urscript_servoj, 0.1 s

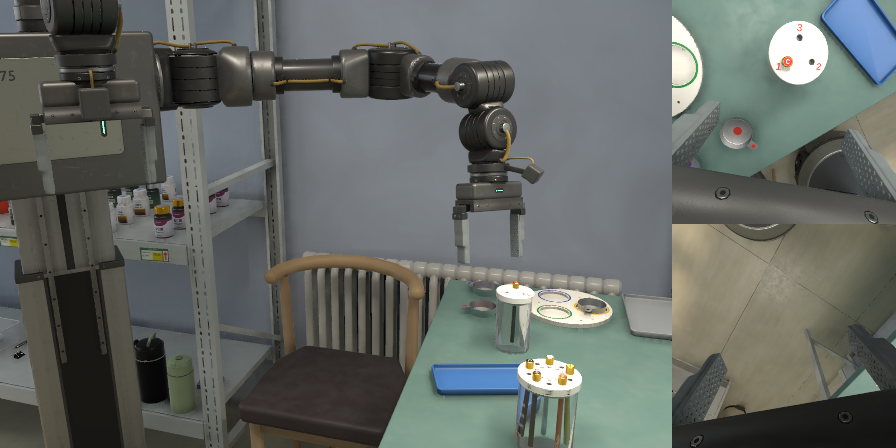R joints 128 -5 -105 93 -69 36 -171, 456 34 1188, 0 0 -100, 0 100 0, 110. L joints 91 74 -95 73 -75 6 93, 494 637 995, 21 -8 -97, 5 -99 9, 110. Torso joints 799. Camera 1279 -42 1349, -86 42 -28, 45 89 -2
servoj([2.2258, -0.0814, -1.8350, 1.6204, -1.2106, 0.6355, -2.9814]) # right
rq_move(0) # right
servoj([1.5941, 1.2968, -1.6494, 1.2786, -1.3053, 0.1041, 1.6248]) # left
rq_move(0) # left
set_torso([0.799])

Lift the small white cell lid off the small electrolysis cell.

servoj([2.2223, -0.0815, -1.8351, 1.6230, -1.2091, 0.6313, -2.9785]) # right
servoj([1.6643, 1.2356, -1.6977, 1.2758, -1.3341, 0.0520, 1.6803]) # left
set_torso([0.801])
